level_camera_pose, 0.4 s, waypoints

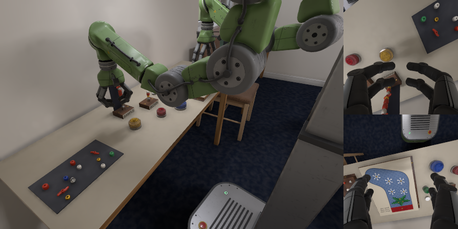R 167 289 947, 0 100 0, -67 0 -74, 126, tips 18 -74 147, 18 74 147, -18 74 147, -18 -74 147. L -229 359 623, 0 100 0, -88 0 -47, 21, tips 18 18 131, 18 -19 130, -18 -19 131, -18 19 131. Base. Camera 495, -1 55 83, 100 2 0
R542572487500600500433500426126t500500500i500500500m500500500r500500500 L443590406500600500412500453021t500500500i500500500m500500500r500500500 B500500500

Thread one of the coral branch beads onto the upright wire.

L427604382500600500442500419021
